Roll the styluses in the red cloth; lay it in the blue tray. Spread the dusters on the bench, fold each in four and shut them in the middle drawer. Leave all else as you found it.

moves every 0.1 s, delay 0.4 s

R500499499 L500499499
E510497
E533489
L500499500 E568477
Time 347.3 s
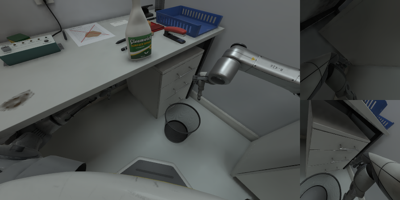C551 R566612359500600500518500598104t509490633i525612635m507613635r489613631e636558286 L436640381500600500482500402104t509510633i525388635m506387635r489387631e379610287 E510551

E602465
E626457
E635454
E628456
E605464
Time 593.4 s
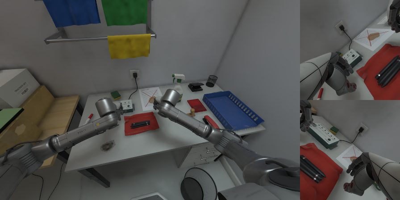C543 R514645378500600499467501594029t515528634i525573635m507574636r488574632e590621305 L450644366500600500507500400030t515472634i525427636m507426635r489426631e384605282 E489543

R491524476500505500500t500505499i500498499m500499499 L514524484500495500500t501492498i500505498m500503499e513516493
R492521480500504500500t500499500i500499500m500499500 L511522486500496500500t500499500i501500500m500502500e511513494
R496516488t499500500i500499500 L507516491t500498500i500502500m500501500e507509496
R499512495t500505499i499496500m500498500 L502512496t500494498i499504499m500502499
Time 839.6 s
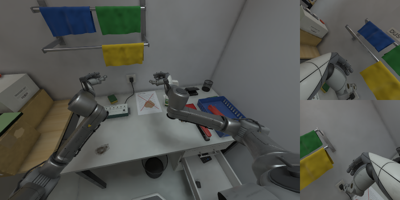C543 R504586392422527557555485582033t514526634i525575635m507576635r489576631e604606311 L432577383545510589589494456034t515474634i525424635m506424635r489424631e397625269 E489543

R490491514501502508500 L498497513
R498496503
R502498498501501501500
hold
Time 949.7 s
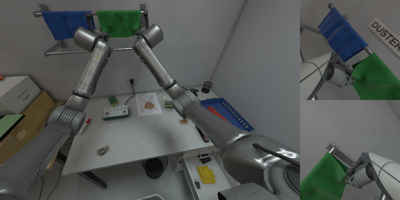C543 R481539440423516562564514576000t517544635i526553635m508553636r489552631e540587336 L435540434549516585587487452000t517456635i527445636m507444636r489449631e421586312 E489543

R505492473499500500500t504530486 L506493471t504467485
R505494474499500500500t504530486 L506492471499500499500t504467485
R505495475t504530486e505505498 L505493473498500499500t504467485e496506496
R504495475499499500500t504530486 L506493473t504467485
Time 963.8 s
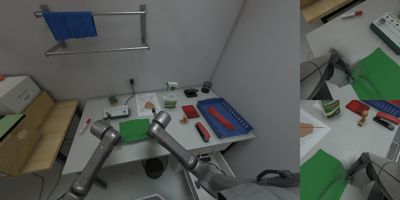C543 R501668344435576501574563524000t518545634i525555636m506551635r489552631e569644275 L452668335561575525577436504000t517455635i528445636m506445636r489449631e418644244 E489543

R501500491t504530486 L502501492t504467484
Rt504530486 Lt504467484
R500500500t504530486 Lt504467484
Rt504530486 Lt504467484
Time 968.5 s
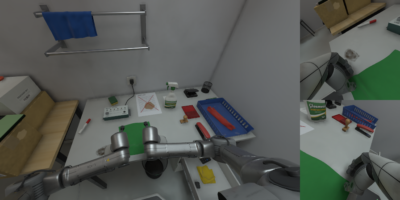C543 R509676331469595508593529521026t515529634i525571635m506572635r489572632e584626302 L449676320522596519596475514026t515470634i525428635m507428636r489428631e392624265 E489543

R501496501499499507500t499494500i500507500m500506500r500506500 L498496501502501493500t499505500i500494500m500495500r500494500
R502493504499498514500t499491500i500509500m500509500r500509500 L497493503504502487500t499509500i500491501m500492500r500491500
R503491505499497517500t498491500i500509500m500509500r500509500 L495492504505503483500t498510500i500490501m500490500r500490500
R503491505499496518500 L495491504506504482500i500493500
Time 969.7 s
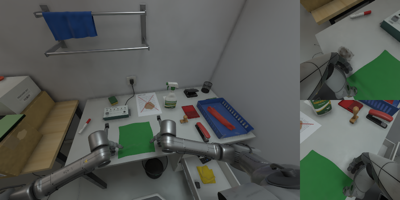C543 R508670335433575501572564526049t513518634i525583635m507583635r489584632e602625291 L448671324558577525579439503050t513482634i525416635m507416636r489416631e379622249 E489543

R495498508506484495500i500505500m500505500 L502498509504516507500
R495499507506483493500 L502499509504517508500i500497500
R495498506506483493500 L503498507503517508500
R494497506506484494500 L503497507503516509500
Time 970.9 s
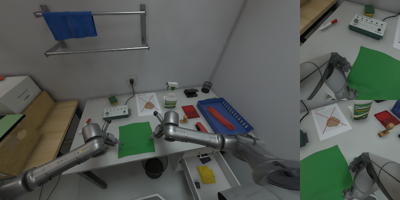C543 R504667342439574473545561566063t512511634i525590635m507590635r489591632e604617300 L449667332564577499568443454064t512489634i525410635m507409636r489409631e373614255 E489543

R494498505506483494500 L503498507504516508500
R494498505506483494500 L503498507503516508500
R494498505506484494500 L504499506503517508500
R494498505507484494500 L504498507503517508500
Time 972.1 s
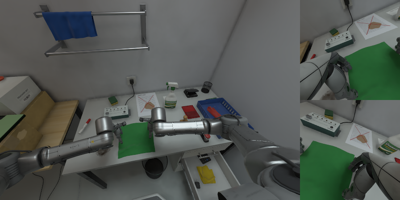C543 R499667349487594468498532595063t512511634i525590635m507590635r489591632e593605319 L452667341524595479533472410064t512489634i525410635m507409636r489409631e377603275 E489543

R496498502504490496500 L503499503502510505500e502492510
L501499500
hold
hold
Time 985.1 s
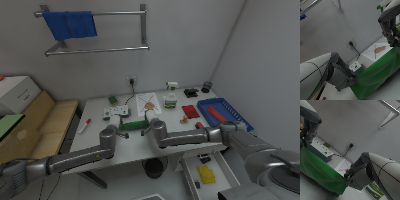C543 R495659369488590541475457587000t517539635i527553636m507556637r489552631e594611313 L448659361496590542509543410000t517460635i526447636m506446636r489448632e379611269 E489543

R503509482502500501500t504533485e503508490 L503509482502500501500t504467485
R504509483t504533485 L503509482t504467485
R504509482502500500500t504533485 L503509483502500500500t504467485
R503509482t504533485 L503509483t504467485
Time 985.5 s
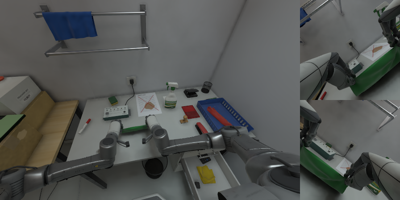C543 R497663362488589544475455586000t517539635i527553636m507556637r489552631e596615308 L450663353496589546509546412000t517460635i526447636m506446636r489448632e379615264 E489543

R503510483502500501500t504533485 L503510483502500500500t504467485
R503509485503500501500t504533485 L503510483503500501500t504467485
R503510484503500501500t504533485e502506491 L503510484503500501500t504467485e502506491
R503509485503500501500t504533485 L503510484503500500500t504467485e502505492
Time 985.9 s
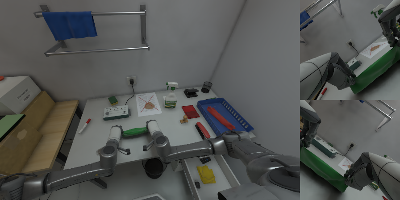C543 R498666355487588546476452584000t517539635i527553636m507556637r489552631e597618304 L451667346495588548508548413000t517460635i526446636m506446636r489448632e379618259 E489543

R504510485503500501500t504533485 L503509485503500500500t504467485
R504510484504500501500t504533485 L503509484503500500500t504467485
R504509483504500501500t504533485 L503509483504500500500t504467485
R504509481504500501500t504533485 L503509482504500500500t504467485
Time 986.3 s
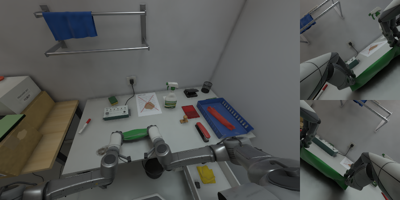C543 R499670349486586549476449583000t517539635i527553636m507556637r489552631e598622299 L452671339495586551508551414000t517460635i526446636m506446636r489448632e380621254 E489543

R503509481503500501500t504533485 L503509481504500501500t504467485
R503509481503500501500t504533485e500505491 L503509482503500501500t504467485e502505491
R502506488t504533485 L502506487502501500500t504467485
Rt504533485 L501502495t504467485
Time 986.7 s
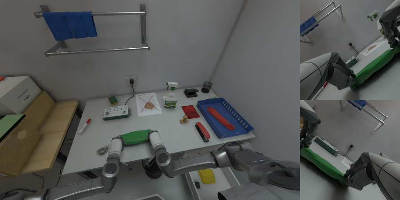C543 R500674342485583553477445580000t517540635i527553636m507556637r489552631e599625294 L453675334495584555508555417000t517460635i526446636m506446636r489448632e381624249 E489543

Rt504533485 Lt504467485
Rt504533485 Lt504467485
Rt504533485 Lt504467485
R501499499t504532486 Lt504468485i494518491
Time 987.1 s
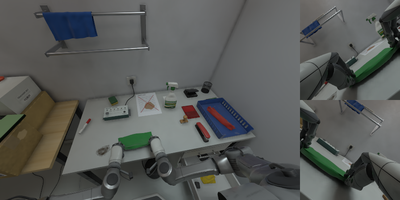C543 R501678336484581556478441578000t517540635i527553636m507556637r489552631e599627291 L455678327494581558508559419000t517460635i526446636m506446636r489448632e382626246 E489543

Rt502524490i495490495m499493495r500505501 Lt502477490i497511495m500504496r500495500
Rt500504497i498505500m499508498r500515501 Lt500497497i499494500m501490500r500489500
Rt498488499i499517501m499521501r500520502 Lt498513499i499481500m501484500r500479500
Rt497484500i500518500m499517499r500514500 Lt497518500i499481500m500480500
Rt497484501i499516500m500513499r500508499 Lt497517501i499484499r500491499
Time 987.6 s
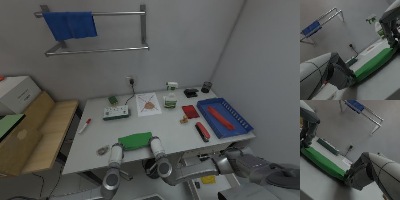C543 R501678336484581556478442578000t517539635i527553636m507556637r489552631e599627290 L455678327495581558508559419000t517459635i526446636m506446636r489448632e382626245 E489543

Rt499493501i499508499m500503499r500506499 Lt499507501i499493500m500494500r500494500
Rt500499500
R500499499 L500500498
hold
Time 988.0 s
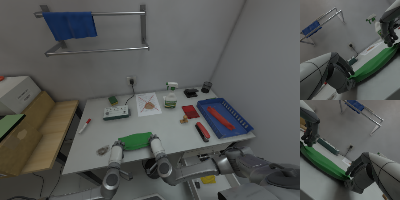C543 R502678336484581556478442578022t515532634i526568636m506573637r489570633e599627290 L455678327495581558508559419021t516468633i526431636m507430636r489430632e382626245 E489543

L500500499
hold
R500499498
L501499499t500502500
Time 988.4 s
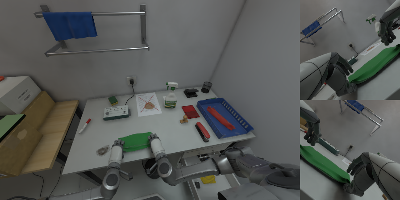C543 R502678336484581556478442578034t515526634i525576635m506576636r489576632e599627290 L455678327495581558508559419033t515474634i525424636m507424636r489424632e382626245 E489543

L501499498
R501499497 L501500497t500502500
R501499496 L500500496t500502500
R501500495 L501500496
R501500496 L501499496
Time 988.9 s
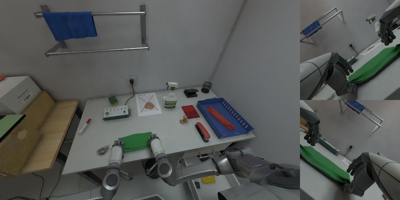C543 R502678336484581556478442578033t515526634i525576635m506576636r489576632e599627290 L455678327495581558508559419033t515474634i525424636m507424636r489424632e382626245 E489543

L501499497
hold
L500500499t500502501
hold
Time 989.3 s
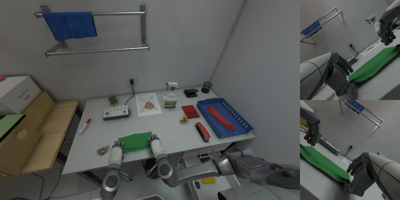C543 R502678334484581556478442578033t515526634i525576635m506576636r489576632e600627289 L455678326495581558508559419033t515474634i525424636m507424636r489424632e382626244 E489543

R500498499
R500496496 L500497496
R501493493 L501494493499499500500
R502492491499500499500 L502492491t500501500
R502491490498500499500 L503491491499500500500t500499500
R502492490 L502491491499500500500
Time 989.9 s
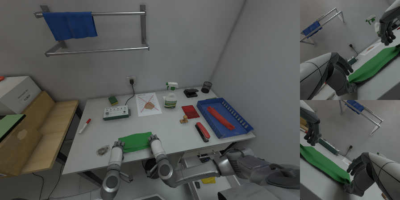C543 R502678334484581556478441578033t515526634i525576635m506576636r489576632e600627289 L455678325495581558508559419034t514474634i525424636m507424636r489424632e382626244 E489543

R502492491499500500500 L501492491498500500500
R502495494499500500500 L501494494
L501497497
hold
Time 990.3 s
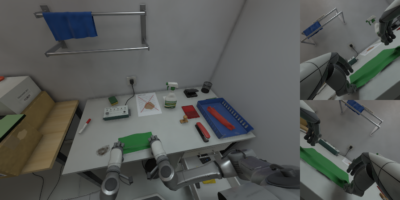C543 R502675331484582555477443579033t515526634i525576635m506576636r489576632e601627288 L456675322494582557508557418035t514475635i525424636m507424636r489424632e381627242 E489543

hold
R499490500497499499500t500499500i500501500m500501500r500501500e502495508 L498487500497501500500e492492506
R499481500495497498500t499497500i500503500m500503500r500503500e505490512 L495474500494503500500e485485509
R500476500493497498500e507488513 L493467501493503500500e481481510
R500479500493496498500t500499500i500501500m500501500r500501500 L493469502494502498500e484483508
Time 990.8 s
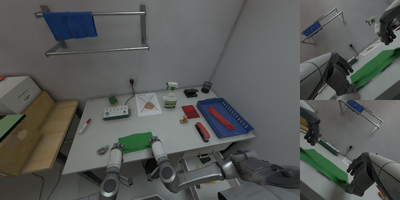C543 R503673329484583554477444580033t515526634i525576635m506576636r489576632e602627287 L456673320494583556508556417034t514475635i525424636m507424636r489424632e381626241 E489543

R497485503494492497500t499496500i500503500m500503500r500503500 L491470507497498493500
R493492505495487496500t499493500i500506500m500506500r500507500 L489472511501493488500
R492496507495484496500t499492500i500508500m500508500r500508500 L488473513503490485500
R491496507495483496500 L487473514503490484500e494495496
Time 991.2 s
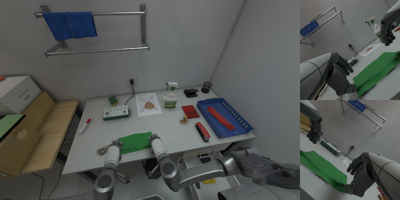C543 R503668329485586548474450582038t514524634i525578635m506578636r489578632e604624290 L454666320496586550506550414034t514475635i525424636m507424636r489424632e376621243 E489543

R491497507495484496500 L487473514504490484500e495495498
R491497507494484496500 L488473514504489484500e496496498
R491496506494483496500 L488474514504489484500e498498498
R492496507494483496500 L488474514504490484500
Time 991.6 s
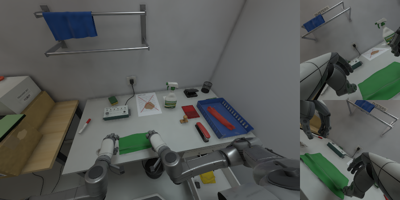C543 R501664330482591538458458581050t513518634i525584635m506584636r489585632e607617298 L450654324505587549519547414034t514475635i525424636m507424636r489424632e372618243 E489543

R491496507495484496500 L488474514504490484500
R491496507495484496500e495469527 L488474514503490485500
R490496506494483497500e493468527 L488473513503489485500
R491497507494483496500e490468526 L488473514504489484500
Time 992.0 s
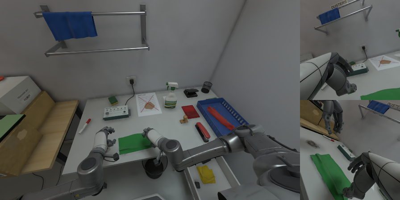C543 R497663333481594527438467571055t513515634i525587635m506587636r489587632e608606308 L446643330518582554542544420034t514475635i525424636m507424636r489424632e370616242 E489543

R490500505496484496500e486473524 L491473515504490484500
R488502503498484496500 L494471516503490485500
R488505502499483496500 L495470516503489485500e511507516
R488505502499483495500 L496470517504489484500e513507518
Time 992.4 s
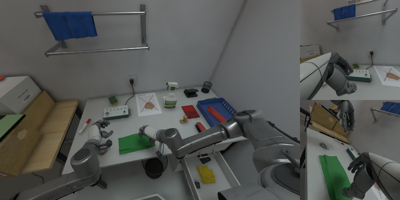C543 R493662335481597516422476557055t513515634i525587635m506587636r489587632e606594318 L441632337527575561562535430034t514475635i525424636m507424636r489424632e370616241 E489543

R488505501499483495500 L496470517504489484500e514507518
R487504501499483495500 L496470517503490484500e516507520
R487504501498483495500 L495469516503490485500e517506522
R487504501498483495500 L495470516503490485500e518506523
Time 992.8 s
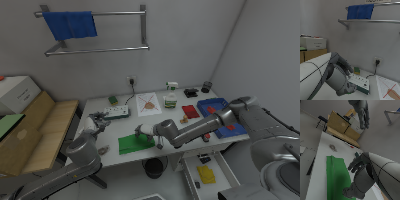C543 R488663337485598508409483538055t513515634i525587635m506587636r489587632e600585327 L438621343534565568578522441034t514475635i525424636m507424636r489424632e373618245 E489543

R487504501499483496500 L496470517504489484500e519505525
R487505501499483496500 L496470517504489484500
R488505501499483495500 L497470517503489485500
R488504501499484495500 L497472516503490486500
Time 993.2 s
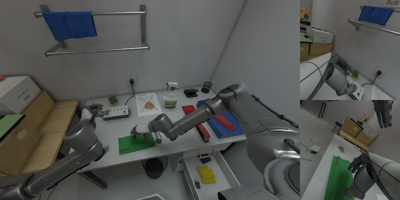C543 R483666337490599503402490515055t513515634i525587635m506587636r489587632e588575336 L436608351537554576588505454034t514475635i525424636m507424636r489424632e379621252 E489543

R493502500500490497500 L498482509502494491500
R497500499 L500492503
hold
hold
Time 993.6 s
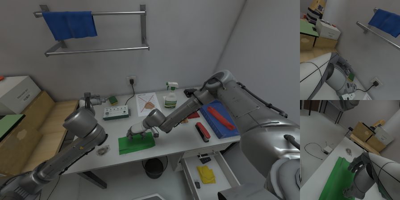C543 R478668338496600500401496490055t513515634i525587635m506587636r489587632e573565342 L434596359536542584593486467034t514475635i525424636m507424636r489424632e387622262 E489543

hold
hold
hold
hold
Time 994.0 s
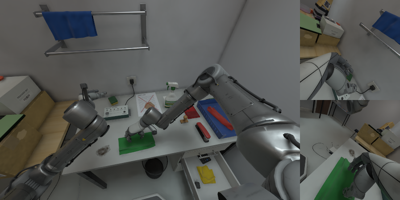C543 R476669338499600500402499482055t513515634i525587635m506587636r489587632e566561344 L434591361535537586593479472034t514475635i525424636m507424636r489424632e391623266 E489543

L500499499
R501499499
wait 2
R501507499500499500500t500499500i500501500m500501500r500501500
R501514500500498500500
R502518500500497500500t500499500
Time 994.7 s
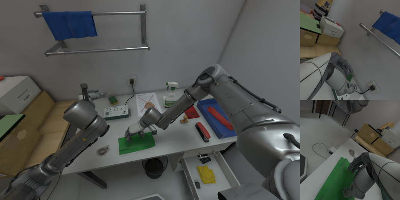C543 R476669338499600500402499482055t513515634i525587635m506587636r489587632e566561344 L434591362535537586594479472034t514475635i525424636m507424636r489424632e391623266 E489543

R502518500500497500500t500499500
R502518500500498500500
R502517500500498500500
R501510499
